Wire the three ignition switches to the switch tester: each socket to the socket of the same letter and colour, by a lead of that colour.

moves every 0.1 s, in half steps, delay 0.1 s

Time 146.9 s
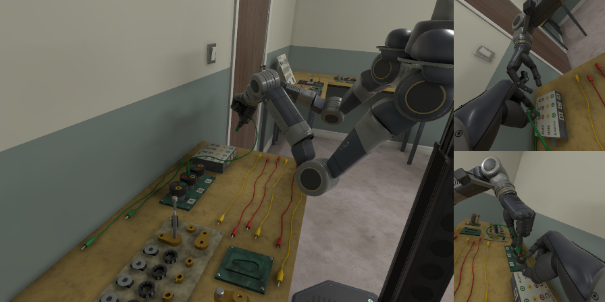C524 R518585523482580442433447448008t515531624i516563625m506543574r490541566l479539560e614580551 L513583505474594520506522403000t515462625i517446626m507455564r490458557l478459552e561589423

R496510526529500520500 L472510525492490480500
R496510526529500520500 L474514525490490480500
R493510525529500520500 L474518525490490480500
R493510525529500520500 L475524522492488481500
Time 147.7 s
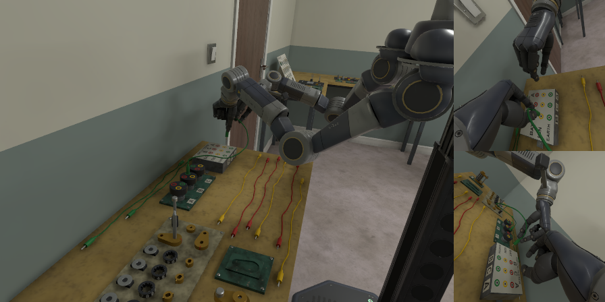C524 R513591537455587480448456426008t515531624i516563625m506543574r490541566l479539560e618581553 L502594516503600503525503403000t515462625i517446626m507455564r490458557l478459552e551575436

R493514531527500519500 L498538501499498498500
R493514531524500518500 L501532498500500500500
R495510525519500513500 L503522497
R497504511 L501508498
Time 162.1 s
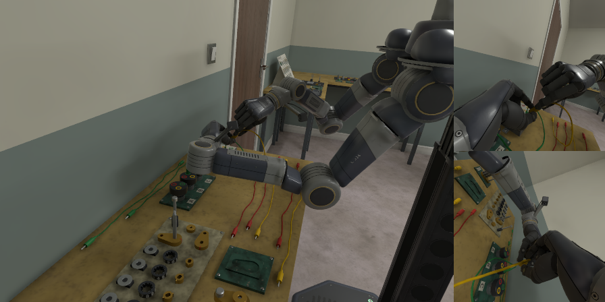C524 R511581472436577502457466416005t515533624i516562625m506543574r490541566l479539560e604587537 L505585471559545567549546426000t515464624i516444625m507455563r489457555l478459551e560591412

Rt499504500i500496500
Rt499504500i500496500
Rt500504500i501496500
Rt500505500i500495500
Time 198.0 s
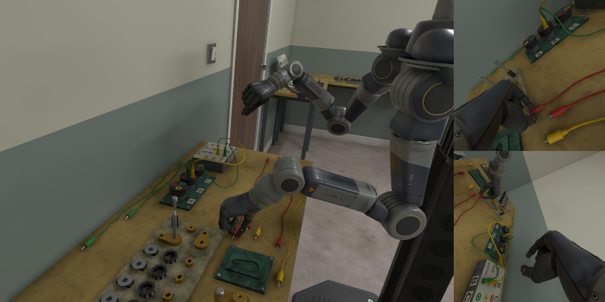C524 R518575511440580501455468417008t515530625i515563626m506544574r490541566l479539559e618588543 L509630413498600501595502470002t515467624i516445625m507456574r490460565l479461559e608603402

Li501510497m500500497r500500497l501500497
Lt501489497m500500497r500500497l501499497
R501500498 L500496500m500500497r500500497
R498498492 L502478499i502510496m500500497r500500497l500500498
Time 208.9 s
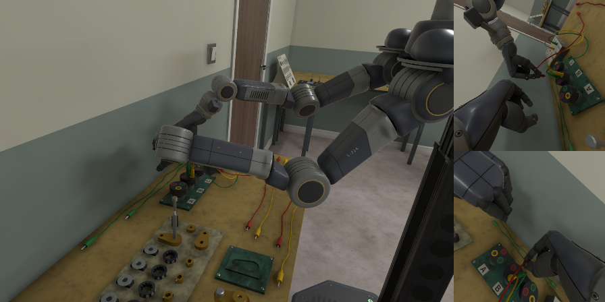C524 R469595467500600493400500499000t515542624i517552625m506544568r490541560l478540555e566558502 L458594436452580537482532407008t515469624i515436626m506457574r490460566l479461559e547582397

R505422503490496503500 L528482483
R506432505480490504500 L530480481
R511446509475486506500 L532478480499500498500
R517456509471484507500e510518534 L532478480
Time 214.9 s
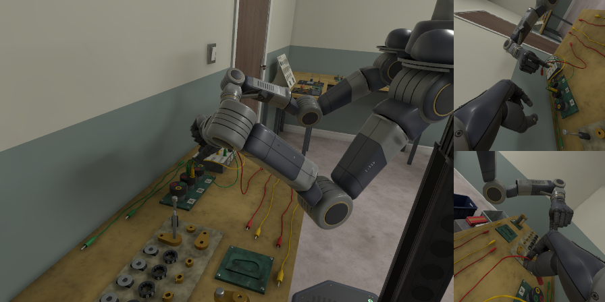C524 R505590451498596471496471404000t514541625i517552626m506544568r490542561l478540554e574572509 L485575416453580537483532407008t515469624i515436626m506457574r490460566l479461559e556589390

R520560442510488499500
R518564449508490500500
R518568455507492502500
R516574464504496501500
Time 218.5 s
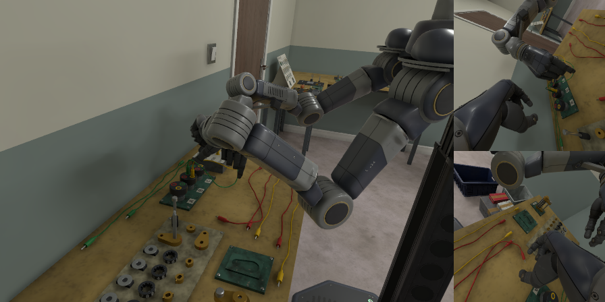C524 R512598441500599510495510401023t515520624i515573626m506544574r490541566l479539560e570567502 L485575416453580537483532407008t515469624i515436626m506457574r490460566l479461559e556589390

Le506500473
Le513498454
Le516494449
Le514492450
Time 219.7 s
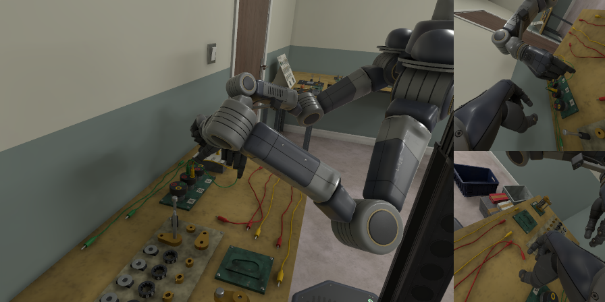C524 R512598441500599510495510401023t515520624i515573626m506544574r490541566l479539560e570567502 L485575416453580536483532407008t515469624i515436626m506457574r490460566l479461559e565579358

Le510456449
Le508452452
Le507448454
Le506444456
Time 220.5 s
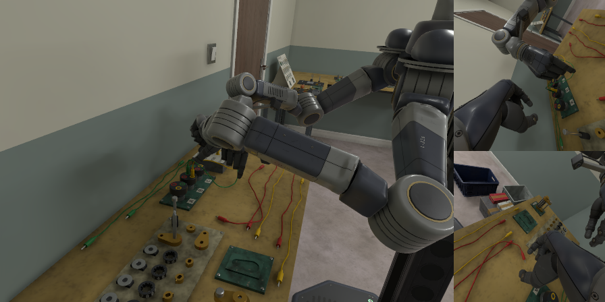C524 R512598441500599510495510401023t515520624i515573626m506544574r490541566l479539560e570567502 L485575416453580537483532407008t515469624i515436626m506457574r490460566l479461559e568561342

hold
hold
R494514494498512501500t500505500i500493499 L498498488
R485530486496526501500 L494500475
R482534482495530504500t500505500i500494500 L491500465e501492496
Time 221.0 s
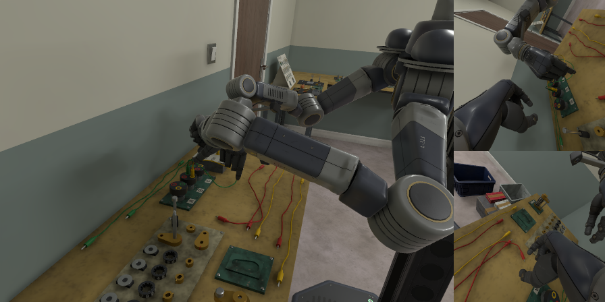C524 R510600440501600509489509401019t515523624i515570625m506544574r490541566l479539560e571568502 L484575414453580536483532407008t515469624i515436626m506457574r490460566l479461559e568561342

R483532484495532504500t500504500i500496500 L488498460e498488494
R483528486495532504500t500504500 L487498456
R484528488494532502500t500504500 L487498456
R484528488492532502500t500508498i501491498m500500499r500500499l500500499 L487498458
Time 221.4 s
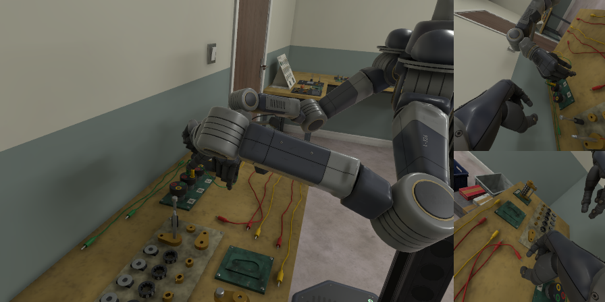C524 R506607436501600505465505407011t515528624i515565625m506544574r490541566l479539560e574572500 L481575405453580537483532407008t515469624i515436626m506457574r490460566l479461559e569560341

R485530486493532504500t500501500i500499500m499500500r500499500l500501500 L488498462
R485532484495532504500t500508498i501492498m500500499r500500499l500500499 L490498467
R483534484495530504500t499498501i499504501m500500501r500500501l500500501 L492498473e493486498
R483532486497524503500 L493498477
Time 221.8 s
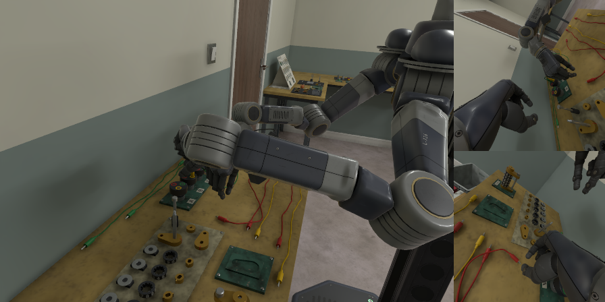C524 R501614433500600501443500418002t515534623i516559624m506544574r490540565l479539559e577576499 L478575396453580537483533407008t515469624i515436626m506457574r490460566l479461559e568559341

R486526488499516502500t500495501 L497498482
R492514494 L500498492
hold
R502498501498500501500l500500499
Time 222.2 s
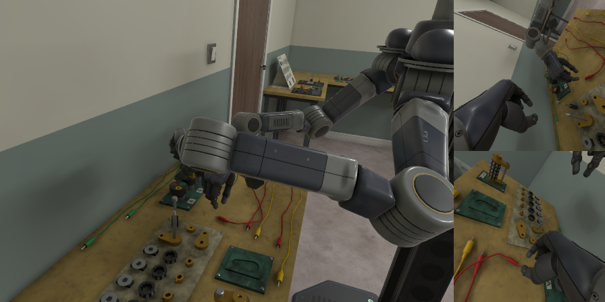C524 R498619430499600500435499424009t515530624i515563625m506544575r490540566l478539560e577577496 L477576393453580537483532407008t515469624i515436626m506457574r490460566l479461559e567557341

hold
R504502501
R508516498
R509532495500502500500
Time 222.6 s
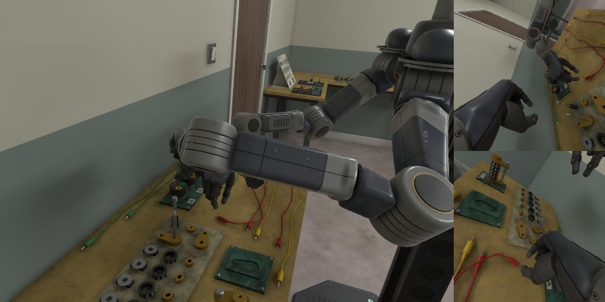C524 R499621430499600499435498424009t515529624i515563625m506544575r490540566l478539559e578577496 L477575393453580537483532407008t515469624i515436626m506457574r490460566l479461559e567557341

R509540495
R508538498
R504530501
R504520501
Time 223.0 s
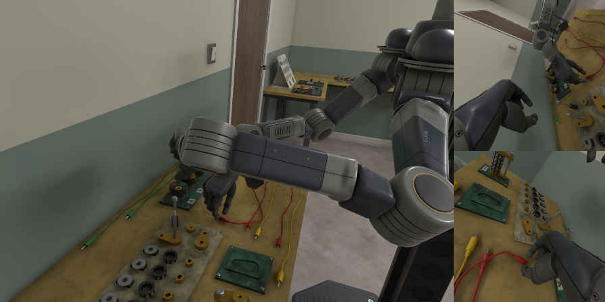C524 R500629429499600499434499425009t515529624i515563625m506544575r490540566l478539559e580579495 L477575393453580537483532407008t515469624i515436626m506457574r490460566l479461559e567557341

hold
R502500501
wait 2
Rt500504500i501496500
hold
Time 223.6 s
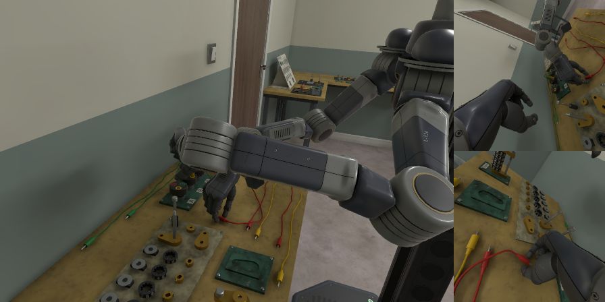C524 R500630429499600499434499425009t515530624i515563625m506544575r490540566l478539559e580579495 L477575393453580537483532407008t515469624i515436626m506457574r490460566l479461559e567557341

Rt500505500i501495500
Rt500504500i500495500
Rt500504500
Rt500505500i500498500
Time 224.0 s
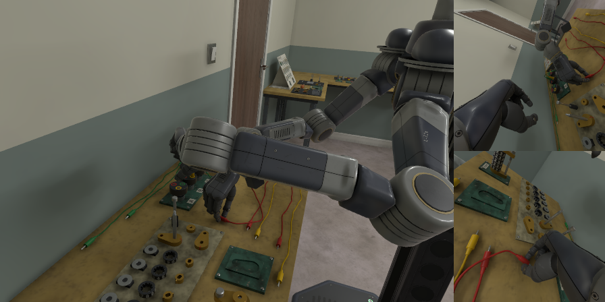C524 R500630429499600499434499425003t515533625i516558626m506544575r490540566l478539559e580579495 L477575393453580537483532407008t515469624i515436626m506457574r490460566l479461559e567557341

Rt500504499i500497499m500500499r500500499
R502502501t500508497i501492497m500500497r500500498l501500498
Rt501511496i502488496r500500497
Rm500500497r500500497l501501497
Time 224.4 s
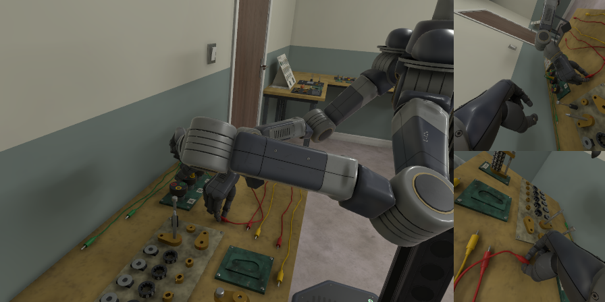C524 R500630429499600499434499425001t515534624i516556625m506544573r490540565l479539558e580579495 L477575393453580537483532407008t515469624i515436626m506457574r490460566l479461559e567557341

Rt501512496m500500497r500500497
Rm500500497r500500497l501500498
R502496501m500500497r500500497l500500498 L503498503
R502478501 L506496519
R503454503498500501500i502489496m500500497r500500497l500500498 L509492537
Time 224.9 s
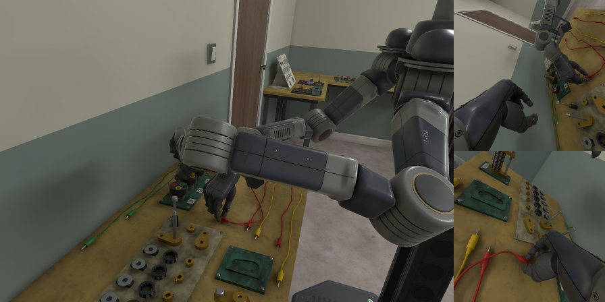C524 R500630429499600499434499425000t515535624i516556625m506544569r491540561l479540555e580579495 L477575393453580537483532407008t515469624i515436626m506457574r490460566l479461559e567557341

R502430508491502499500 L513490557
R502418514484504496500t501511497m500500497r499501498l500501498 L515488571e493502504
R503420522475506495500 L516486581e489498505
R502428529469506495500m500500497r500501498 L518486587e484498509
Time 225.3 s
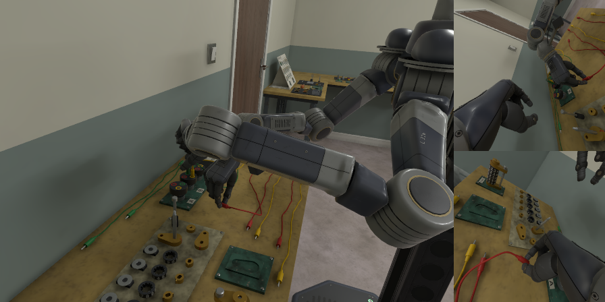C524 R500615431501599490433493426001t515534624i516556625m506544565r490541558l479540552e580580499 L479573407453580536483532407008t515469624i515436626m506457574r490460566l479461559e566558342

R501438537467506493500 L517486589e480498510
R500446542464506492500m500501498r500501499l500501499e512512532 L517486589e474494512
R501454546464508492500 L517486589e471492515
R502462549464508492500 L519486588e468490518
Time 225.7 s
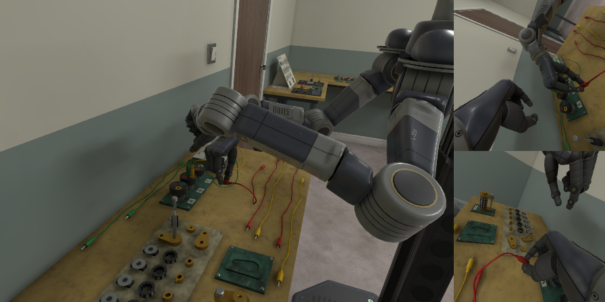C524 R500601438504593464428478434001t515534624i516556625m506545563r490542556l478541551e583583506 L482571426453581536483532407008t515469624i515436626m506457574r490460566l479461559e560557345

R502466554465506494500r499502499 L519484588e464486519
R502472556467506493500 L519486588e461482522
R501476558466508492500 L519490588e458482527
R502480560464508492500 L520490588e459480529
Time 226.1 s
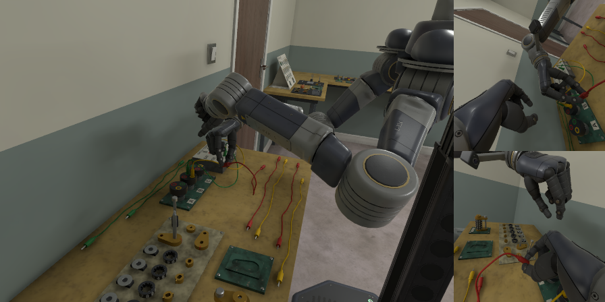C524 R500594449506580441423466446001t515534624i516556625m506545562r490543556l478542551e588587510 L486568446453581536483532407008t515469624i515436626m506457574r490460566l479461559e552552349

R502484562465506494500 L524498585e460482533
R501482565465506494500 L528506579e464488534
R501482566467506493500 L532520563e476494524
R502482568469508493500 L532530545e488504516
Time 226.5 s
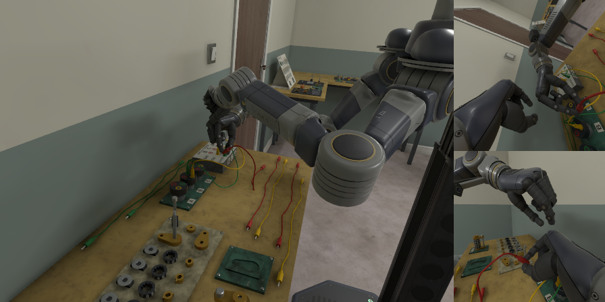C524 R499589462506561421418457461001t515534624i516556625m506545562r489543556l478542551e591589512 L491569464453581536483532407008t515469624i515436626m506457574r490460566l479461559e544549356

R503484558473506494500 L528532523
R505486544480504496500 L523528508
R503492524 L513516500
R502496508498500499500t502512496 L506506500
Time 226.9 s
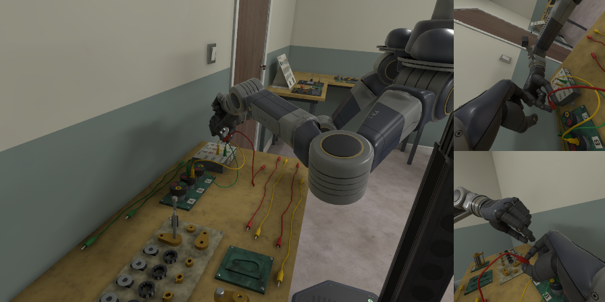C524 R499586474504546411415454473001t515534624i516556625m506545562r489543556l478542551e593589514 L496576469453580537483532407008t515469624i515436626m506457574r490460566l479461559e545552356

hold
hold
hold
hold
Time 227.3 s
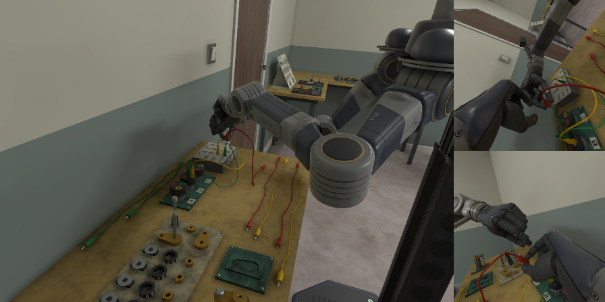C524 R499586474505545411415455473001t515535624i516556625m506545562r489543556l478542551e593589514 L496576469453580537483532407008t515469624i515436626m506457574r490460566l479461559e545552356

L502498499
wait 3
L522510504499498504500
L542520506498496507500
L544520506
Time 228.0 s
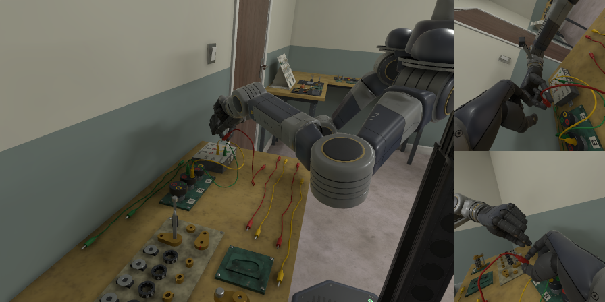C524 R499586474505545411415455472001t515535624i516556625m506545562r489543556l478542551e592589514 L498578469451580536483531407008t515469624i515436626m506457574r490460566l479461559e546552355

L533514505501500502500e506506494
L518508503
L507502502
hold
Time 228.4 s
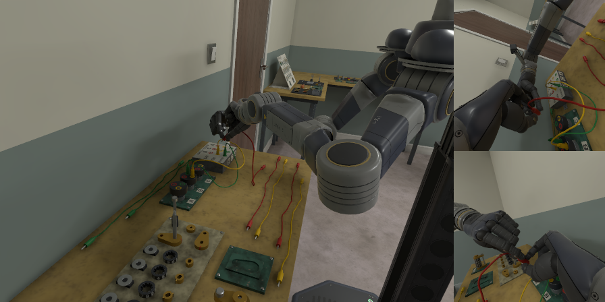C524 R500586474505545411415455472001t515535624i516556625m506545562r489543556l478542551e592589514 L504581469450579535483531407008t515469624i515436626m506457574r490460566l479461559e548553354

hold
Lt500496500i501506500
Li501507500
Lt500496500i501507499
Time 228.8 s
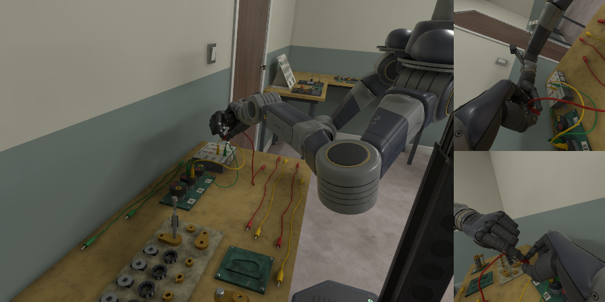C524 R499586474505545411415455472001t515535624i516556625m506545562r489543556l478542551e592589514 L504581469450579535483531407005t515467624i516439626m506457574r490460566l479461559e548553354

Rt503511497 Lt500496500i501507499
Lt500496500i500504500
Lt500499500i500501500
Lt500496499i500505498m500500499
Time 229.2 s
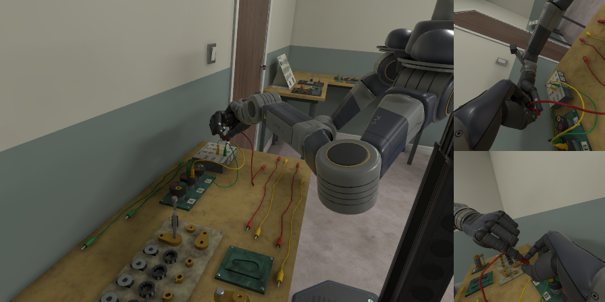C524 R499586474505545411415455472001t515535624i516556625m506545562r489543556l478542551e592589514 L504581469450579535483531407000t515464625i516444626m506457574r490460566l479461559e548553354

Lt500494498i501508497m500500497r500500497l501500497
hold
Lt501492498i502508498m500500497r500500497
Lm500500497r500500497l501500497
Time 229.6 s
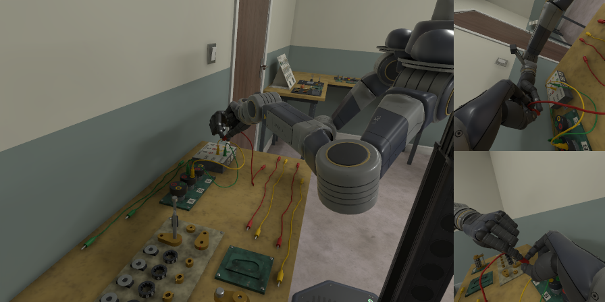C524 R499586474505545411415455472001t516534624i516556625m506545562r489543556l478542551e592589514 L504581469450579535483531407000t515464624i516445626m506457571r490460563l479461557e548553354

Lt501493498i501508497m500500497r500500497
Lm500500497r500500497
Lm500500497r500499498l500499498
hold
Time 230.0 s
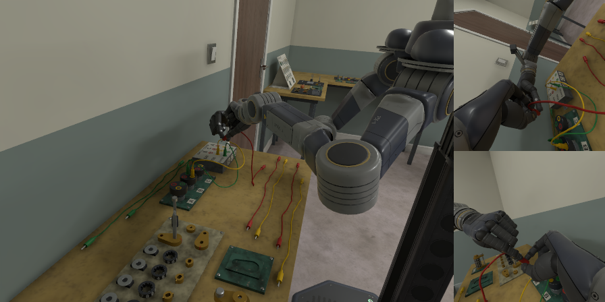C524 R499586474505545411415455472001t516534624i516556625m506545562r489543556l478542551e592589514 L504581469450579535483531407000t515463624i516446625m506456567r491460560l480461554e548553354

Rt501506498i501495498 Lm500499498r499499499
Rt501500500i500499500
Rt500498500i500501500 Lr499499499l500499499
Rt500497500i500502500
Rt500497500i499504500
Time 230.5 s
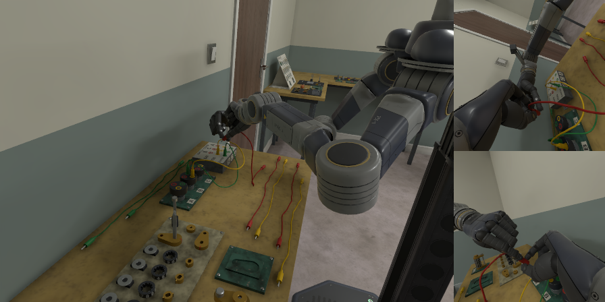C524 R499586474505545411415455472004t515532625i516557626m506545562r489543556l478542551e592589514 L504581469450579535483531407000t515463624i516446625m506455565r490459558l479459552e548553354

Rt500497500
Rt500499500i499504500m500500502r500499502l500499501
Rm500497504r501496504l500500503
Rm500499505r500499505l500499503
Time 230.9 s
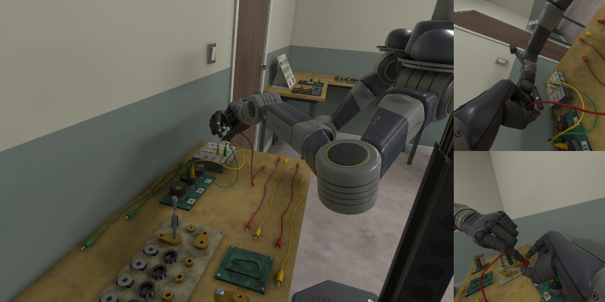C524 R499586474505545411415455472008t515530624i515562626m506545564r490542557l478541552e592589514 L504581469450579535483531407000t515464624i516446625m506455565r490459558l479459552e548553354

Ri500501500m500499508r500499503l501498506
R502494512501500502500r500501504
R498484534503500503500m500500505l500500503
R495478545511500507500r500501503l500500502 L494500500499496496500
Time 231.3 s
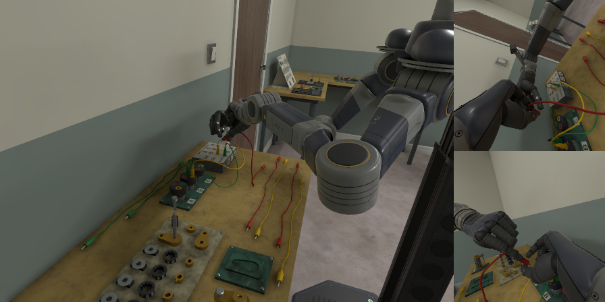C524 R499585475505546411415454472008t515530624i515563626m507543571r490541561l478539557e592589515 L504581469450579535483531407000t515464624i516446625m506455565r490459558l479459552e548553354

R493482540522500516500m500500502r500500502 L479502500497492490500
R490490530527500521500 L466502500496488487500
R489496524530500522500r500499501 L458502498494484481500
R487500521530500522500r500499501 L455502497494482479500
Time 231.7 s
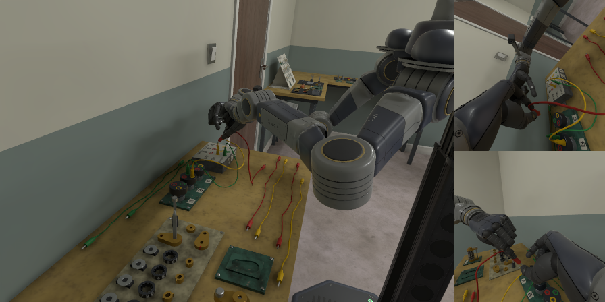C524 R497582483499558418420450466008t515530624i515563626m507543574r490541565l478539559e589586519 L499581469453583531490530405000t515464624i516446625m506455565r490459558l479459552e545552356

R486502517530500522500 L457502496493482477500e472476525
R487504512532500522500 L460502498493482477500e473474527
R486506510532500522500r500500501 L460502500494482479500e475480528
R486508508529500520500 L462504499494482479500e476482530
